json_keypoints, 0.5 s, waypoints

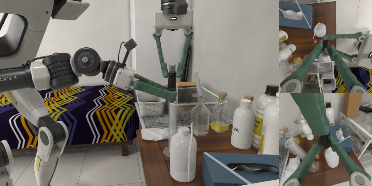R 686 225 260, 74 56 -38, 60 -80 0, 21. L 689 228 323, 1 0 -100, -86 -51 -1, 18. Camera 966 -250 412, -62 74 -26, 77 64 -2
{"right": {"points": [597.2, 158.1, 305.6, 673.5, 241.0, 259.5, 697.9, 208.7, 259.6]}, "left": {"points": [688.3, 227.4, 443.3, 672.7, 218.2, 323.2, 705.4, 237.5, 323.5]}}

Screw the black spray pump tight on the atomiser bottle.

{"right": {"points": [597.1, 158.8, 305.5, 679.3, 233.5, 258.9, 691.4, 217.6, 259.1]}, "left": {"points": [689.3, 227.5, 443.1, 674.0, 225.7, 323.0, 706.0, 229.5, 323.2]}}
